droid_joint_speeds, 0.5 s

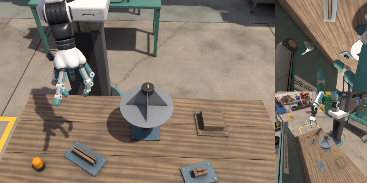R joints -15 23 108 3 22 -82, 655 167 394, 43 14 -89, -9 99 11, 60, tips 0 -38 147, 113 -37 129, 22 31 146, -22 31 147, -109 -35 133. Torso joints 823. Base. Camera 1183 374 976, -67 0 -74, -1 100 1

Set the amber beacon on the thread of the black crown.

[0.35, 0.36, -0.22, 0.39, -0.01, -1.23, 0.62, 0.000, 0.000, 0.000, 0.000, 0.000, 0.000, 0.000, 0.000, 0.000, 0.000, 0.000, 0.000, 0.000, 0.000, 0.000, 0.000, 0.000, 0.000, 0.000]
